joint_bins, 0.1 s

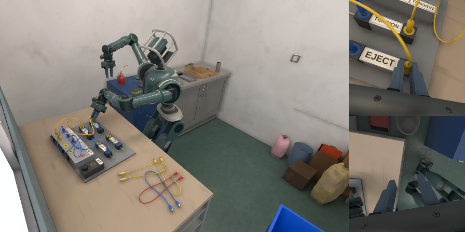R joints -12 137 29 115 -45 79 90, 363 -260 264, 2 1 -100, -78 -62 -2, 40. L joints 86 9 -98 87 48 -96 108, 552 35 62, 57 32 -76, 48 -88 -1, 12. Torso joints 371. Base. Camera 594 1260 817, -43 -74 -52, -89 45 8

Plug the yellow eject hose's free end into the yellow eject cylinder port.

128 128 128 128 128 128 128 93 128 128 128 128 128 128 128 51 128 128 128 128
